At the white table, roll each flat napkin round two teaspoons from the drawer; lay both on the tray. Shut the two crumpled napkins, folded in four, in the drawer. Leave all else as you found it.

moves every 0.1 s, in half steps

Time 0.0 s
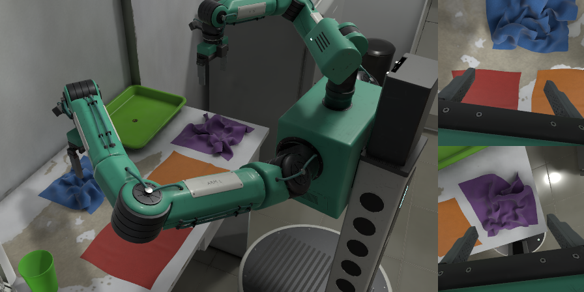C539 R503685574499600500558501582110e576643632 L425699479500600500558500581110e471659398

R502498500 L502498500
B497501501
B491505504
B481511507
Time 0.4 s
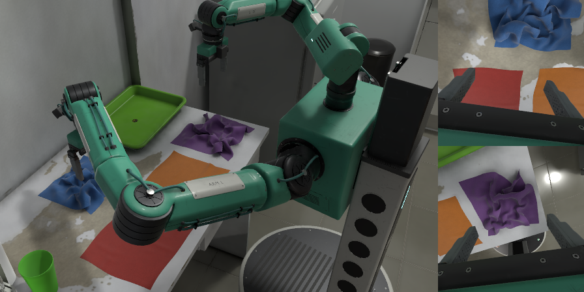C539 R504685572500600499557501582110e576643631 L427699476500600499558500582110e472659396

B471516510
L504496494 B463520514
B455524517
B449528519
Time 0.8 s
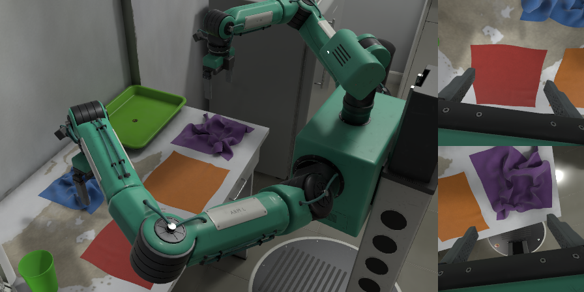C539 R509685550500600500554500584110e578643614 L436698451500600500554500584110e484659376

B444530521
R504498498 B441532522
B439533523
B439533523
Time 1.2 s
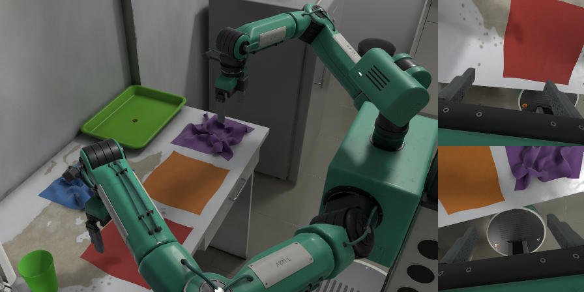C539 R517685523500600500549500587110e583643588 L450699419500600500550500587110e504659344

B441531522
B444529521
B450527519
B456524517
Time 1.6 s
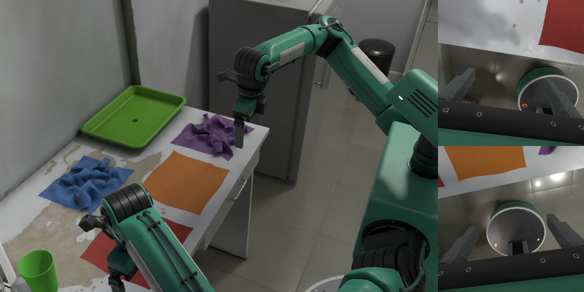C539 R529685491499600500543500590110e590643563 L469698383500600500543500590110e526659315

B464520514
B472515511
B481510507
B491505503
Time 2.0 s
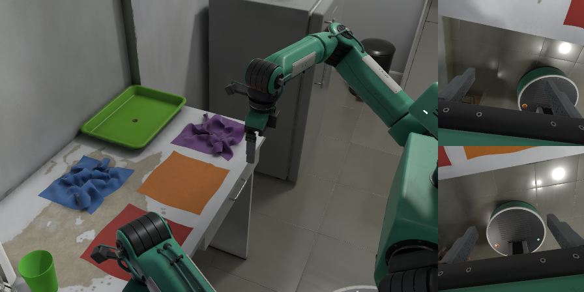C539 R535685478500600500540500592110e594643550 L478698369500600500541500591110e538658300

hold
hold
hold
hold
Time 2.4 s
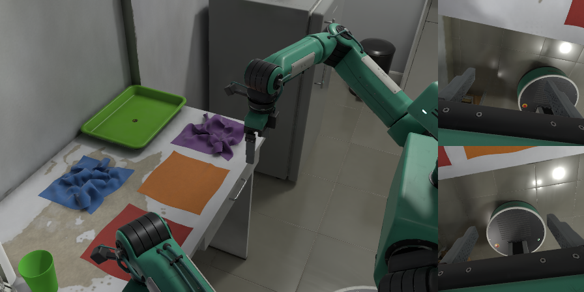C539 R534685478500600500540500592110e594643550 L477699369500600500541500591110e538659299

hold
hold
hold
E495499
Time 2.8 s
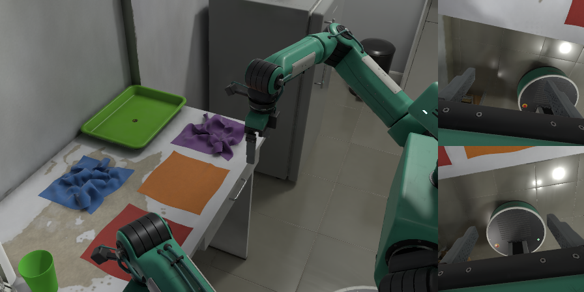C539 R534685478500600500540500592110e594643549 L477699369500600500541500591110e538659299

E474493
E441484
E407475
E385469
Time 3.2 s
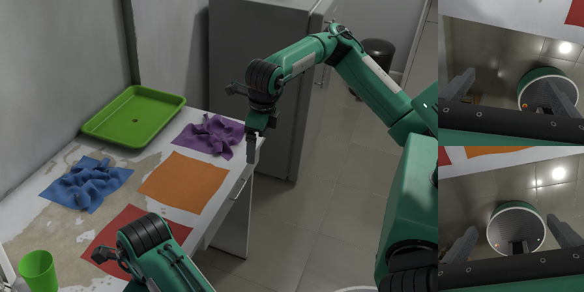C539 R534685478500600500540500592110e594643550 L477699369500600500541500591110e538659299

E381467
E396472
E429480
hold
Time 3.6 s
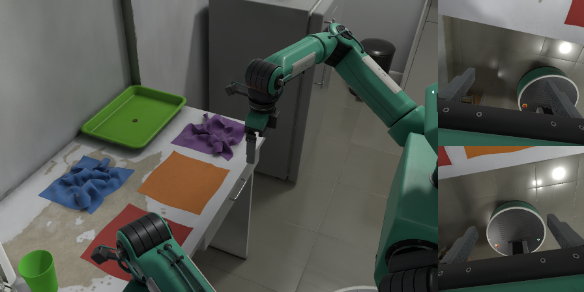C539 R534685478500600500540500592110e594643550 L477699369500600500541500591110e538659299

hold
hold
hold
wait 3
R503494501 L503492501
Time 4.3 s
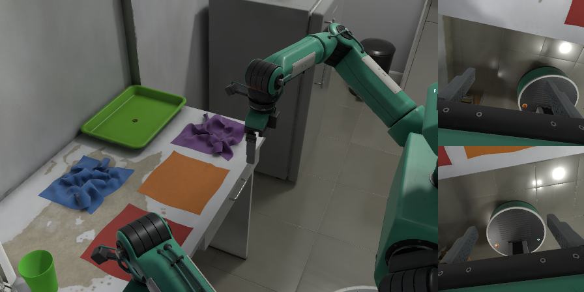C539 R534685478500600500540500592110e594643550 L477699369500600500541500591110e538659299

R503484501e497486499 L503482501e497484503
R503470501e497472499 L503468501e497470503
R504458500e497462499 L503456501e497458503
R504448500e497458499 L503448501e497456503
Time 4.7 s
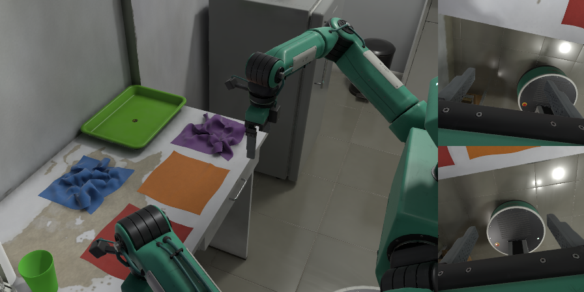C539 R534681478500600500540500592110e594638549 L477694369500600500541500591110e538653299

R503444501e498454496 L503444501e497452503
R503452501e497458497 L503452501e497454503
R503456501e497460499 L503454501e497456503
R503456501e497460499 L503456501e497456503
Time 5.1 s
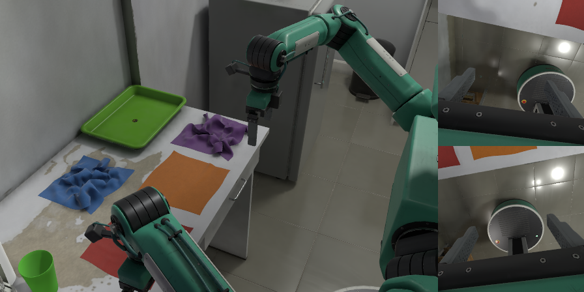C539 R535669478500600500540500592110e594628549 L477682369500600500541500591110e538644299

R503456501e497460499 L503456501e497458503
R503456501e497460499 L503456501e497458503
R503458501e497460499 L503456501e497458503
R503460501e497460499 L503458501e499458503
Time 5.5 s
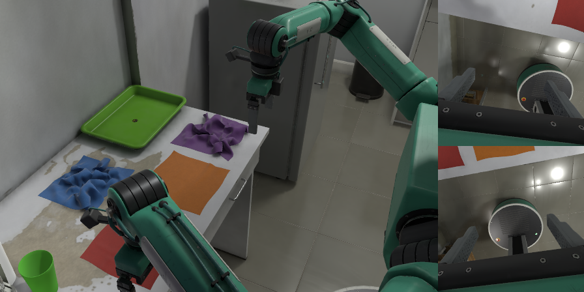C539 R534660478500600500540500592110e594619549 L477674369500600500541500591110e538635299

R503458501e497462499 L503458501e497458503
R503458501e497462499 L503458501e497458503
R503460501e497462499 L503458501e497460503
R503462501e496464500 L503460501e496460502
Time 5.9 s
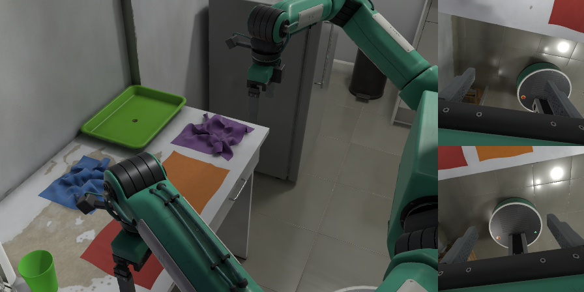C539 R534652478500600500540500592110e594610549 L477665369500600500541500591110e538627299

R503468501e496464502 L504468500e498460501
R503480501e496476502 L504480500e498472501
hold
hold
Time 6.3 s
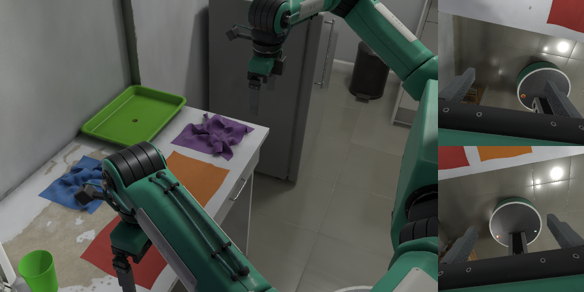C539 R534647478500600500540500592110e594605550 L478661369500600500541500591110e538621299

R503498501 L501496502
hold
hold
L516510519500506504500
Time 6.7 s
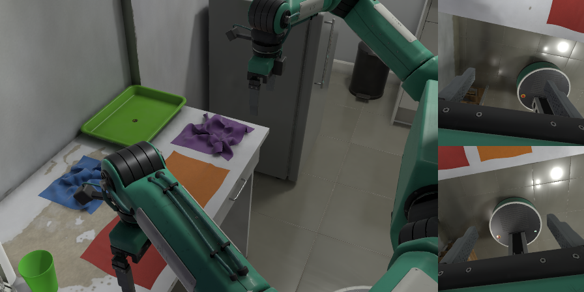C539 R534647478500600500540500592110e594605550 L477661369500600500541500591110e538621299

L526524537498510510495
L532532545499512512500
L530530546499514512494
L529532544499514512500
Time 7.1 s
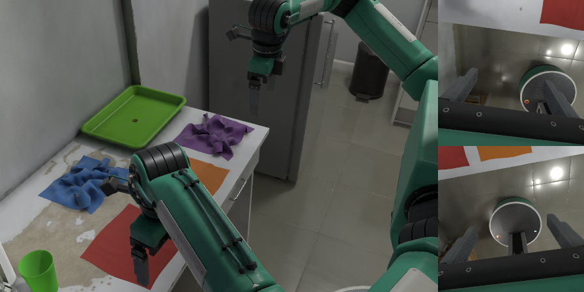C539 R534647478500600500540500592110e594605550 L482667376494600499547504588103e537622300

L527530545499514512497e491492513
L529530544499512512500
L529528544499512512500
L529528544501514511500
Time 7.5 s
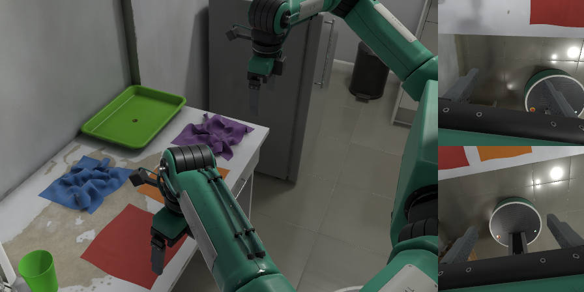C539 R534647478500600500540500592110e594605549 L488674386484599499556510582100e536621302

L526528543499514512495
L526528543499512512500
L528532547499514512495e480486529
L535540561499520516500e473482541
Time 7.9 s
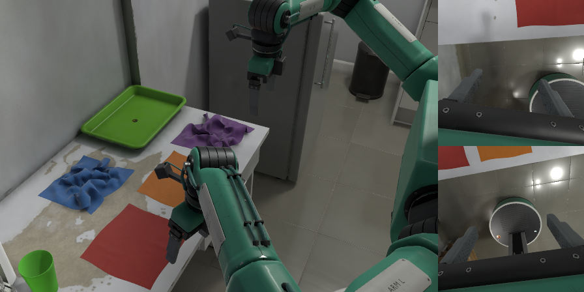C539 R534647478500600500540500592110e594605549 L493681396476597500563516576090e532620306

L543550575498524521495e463482559
L548556584497526523500e454484572
L546556585497526523495e450486587
L544552581498526521500e451492595
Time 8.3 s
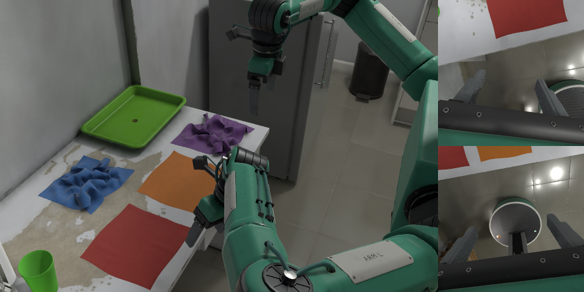C539 R534647478500600500540500592110e594605549 L501693412461592503572528563080e523616321

L543552579497526523495e451498604
L541552578497526523500e453504614
L541550578497528523495e457512617
L538548577499528522500e464520613
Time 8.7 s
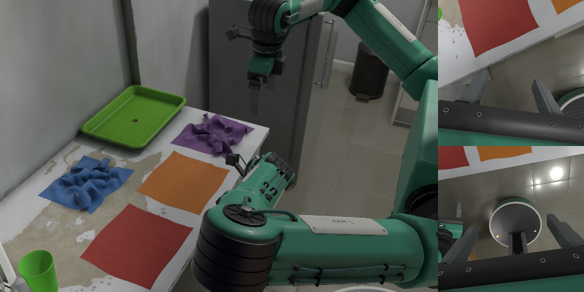C539 R534647478500600500540500592110e594605549 L510704429448585510577542548070e513616344

L537546575499526522495e471528619
L536544574497526523500e478532618
L535544572497526523495e484536618
L535544570497526523500e490538612
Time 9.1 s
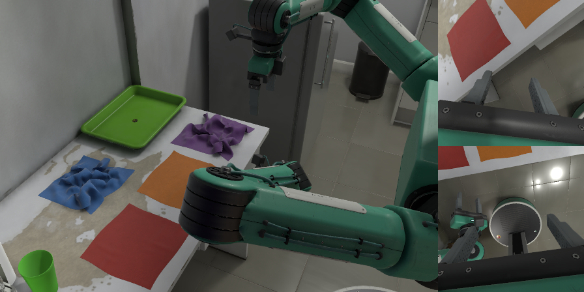C539 R534647478500600500540500592110e594605549 L517715445437576519577555532060e508622369

L532540569497528523495e498538606
L531540567497528521500e506540599
L530538565497526521500e511540596
L528538562496518520500e514540593
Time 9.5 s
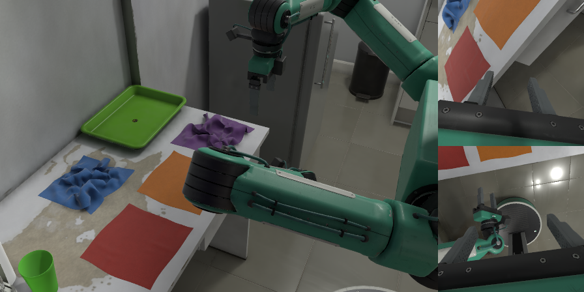C539 R535647478500600500540500592110e594605549 L523723459431566530572568516055e508630392

L526536561497510517495e520540590
L525536559495508513500e526540585
L524536557493506514500
L522534556493506514500
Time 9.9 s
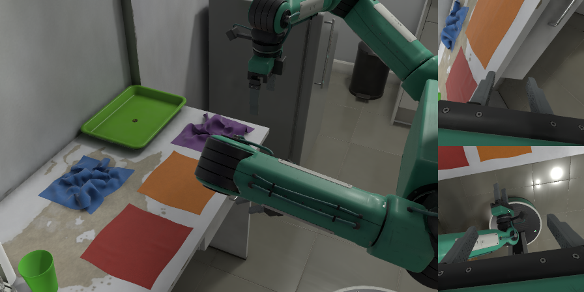C539 R535647478500600500540500592110e594605549 L527730471427560532565575509050e513639410

L521534554493508514496
L518534553495508513500
Re497502499 L518532553496506515497e523564540
L516530554496506515500e515582522
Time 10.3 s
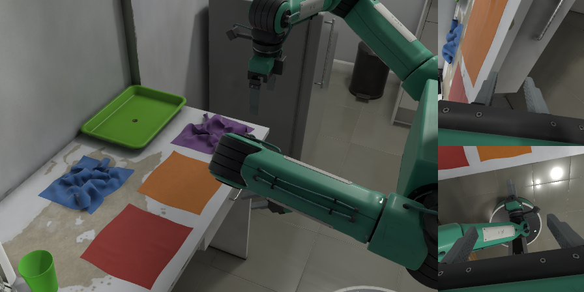C539 R535647478500600500540501592110e594605549 L531738483422553534557582503043e519649422

L515532552493508514500e510592508
L512530550493508514500e514586507
L511528548495506513495e519580509
L509526549496508515500e522572510
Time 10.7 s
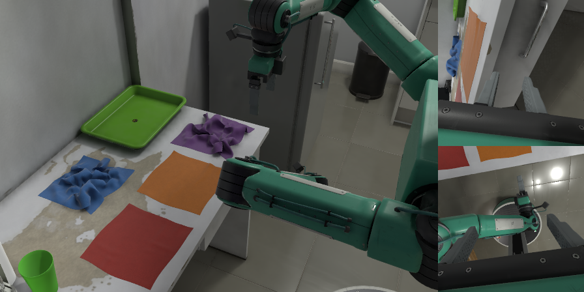C539 R535647478500600500540501592110e594605549 L534746496418546535548588496038e522667425

L507526549494508516500e526564512
L506524546493508514500e528558513
L505522544495508513495e527552512
L502520543496508515500e529552511
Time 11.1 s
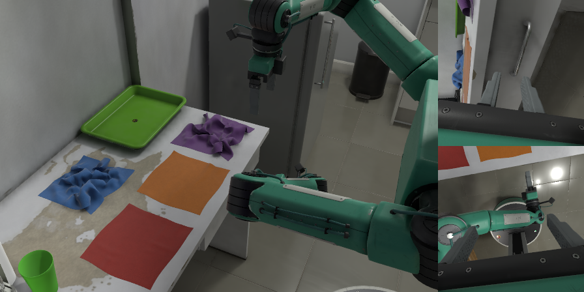C539 R535647478500600500540501592110e594605549 L535751506416539537538592489033e528679428

L503520540495506513500e528546509
L502512523497504508500e518528505
Le504510500
hold
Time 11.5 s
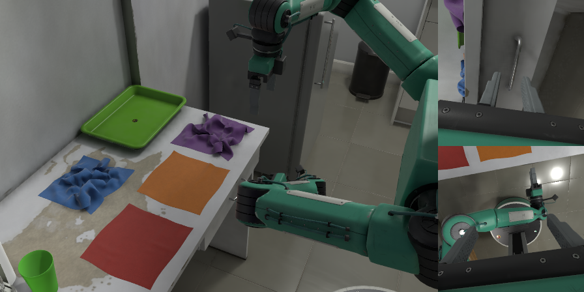C539 R535647479500600500540501592110e594605549 L535754512414534539531594486033e532686429

hold
hold
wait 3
L500498496
hold
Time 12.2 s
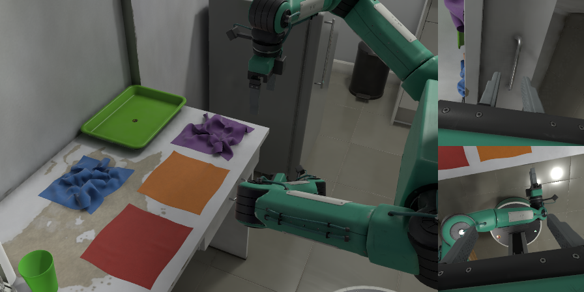C539 R535647478500600500540501592110e594605549 L535754512415534539531594486033e532686429

L501496497
hold
L495504503500500500497e499508494
L482514508e502528486
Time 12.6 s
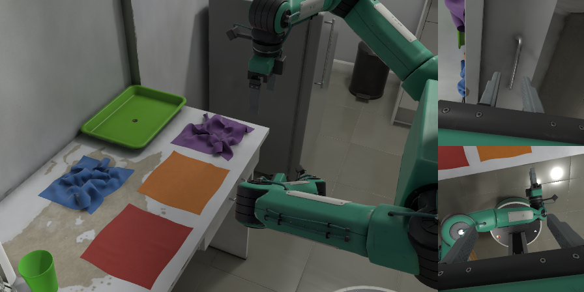C539 R535647478500600500540501592110e594605549 L534754512415534539531594486030e531686429

L475520512e502534481
L474516510e503530483
L477510508e502524486
L482506508e500518487
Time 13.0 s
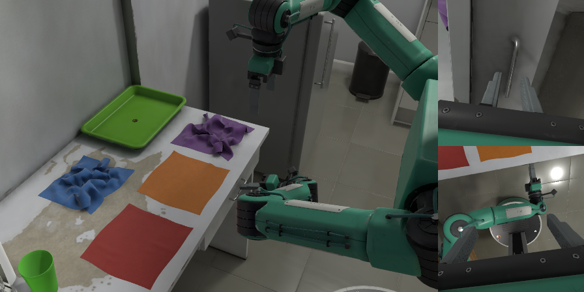C539 R535647478500600500540501592110e594605549 L530758514414534539531594486030e532692425

L485502505500500500497e500512491
L490498502
L494498501
hold
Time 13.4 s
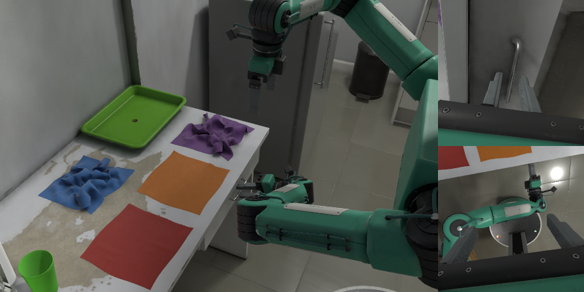C539 R535647478500600500540501592110e594605549 L527759516415535539532594486027e532694424

hold
L501498497500500500473
hold
hold
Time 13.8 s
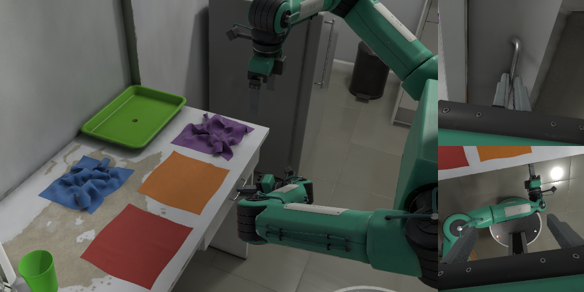C539 R535647479500600500540501592110e594605549 L527759516415535539532594486008e532694424

hold
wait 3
L506496495
L516496491
L525496486
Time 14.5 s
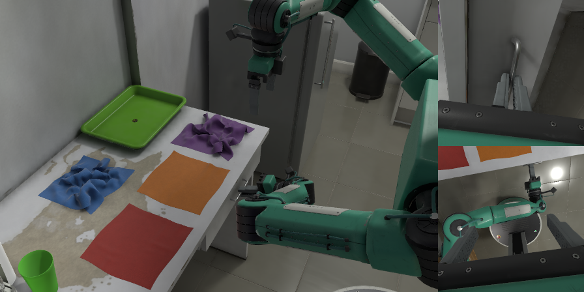C539 R534647479500600499540501592110e594605549 L528759515415535539532594486008e532694424

L528496485
L534496482
L540496482
L547496478
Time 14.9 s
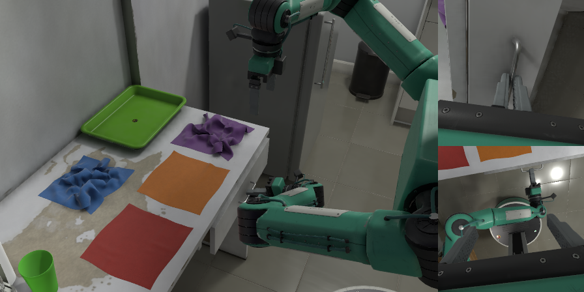C539 R535647478500600500540501592110e594605549 L535759511415535539532594486008e533696424

L554496475
L562496472e514530491
L567496469e517536490
L571496467e521540488
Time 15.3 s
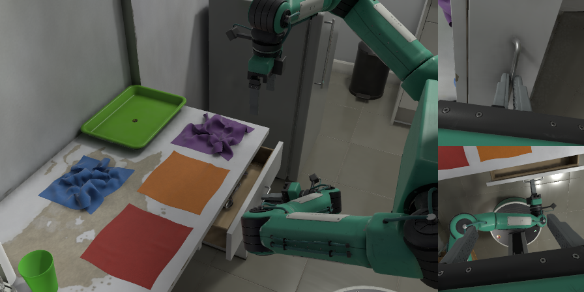C539 R535647478500600500540501592110e594605549 L548759506415535539532594486008e536701422

L571498467e526546484
L571498467e528550480
L567498469e533556476
L564498471e537562470
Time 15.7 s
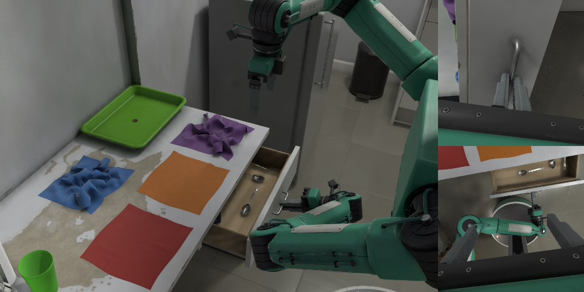C539 R535647478500600500540501592110e594605549 L562759499414534539531594486008e542712419

L561498474500502500500e540562466
L555498477e540554468
L548498480e536544472
L537498485e528532480
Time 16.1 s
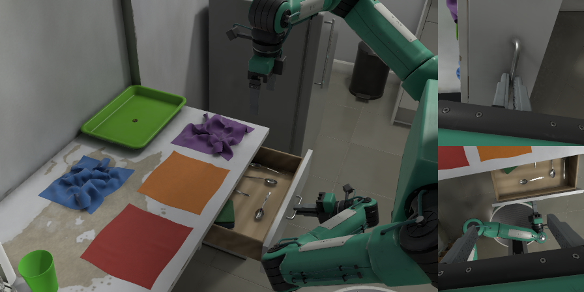C539 R535647478500600500540501592110e594605549 L571759495414534539531594486008e550723413

L532498488e522526485
L526498490e518520487
L523498492e517518490
L515498495e512510492
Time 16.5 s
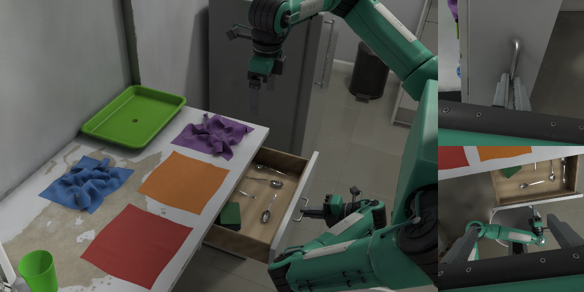C539 R535647478500600500540501592110e594605549 L576759493414534539531594486008e554727410

hold
hold
hold
L514498498
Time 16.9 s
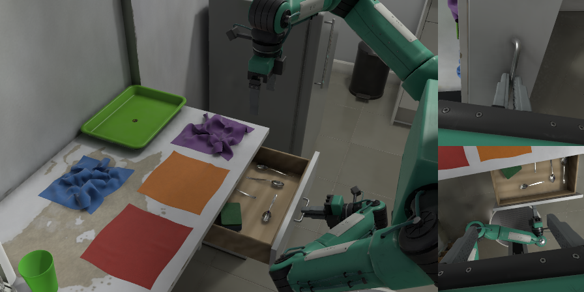C539 R535647478500600500540501592110e594605549 L576759492414534539531594486008e555728409

L523498492e518516492
L530498488e525522486
L530498488e525522486
L531498490e524518489
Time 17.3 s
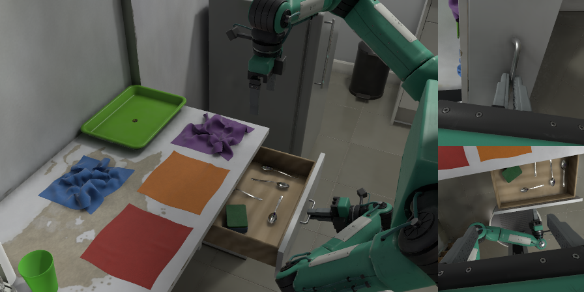C539 R535647478500600500540501592110e594605549 L581759490414534539531594486008e559732407

L531498490e525518488
L529500491e525518486
L529500491e525518486
L531500490e525516486
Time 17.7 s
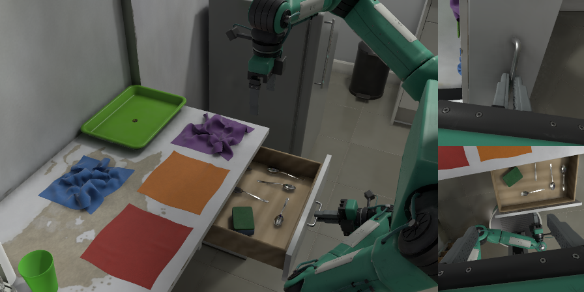C539 R535647478500600500540501592110e594605549 L586759488414534538531594486008e564735404

L531500490e525516488
L531500490e526516486
L531500490e526516486
L531500490e526516486
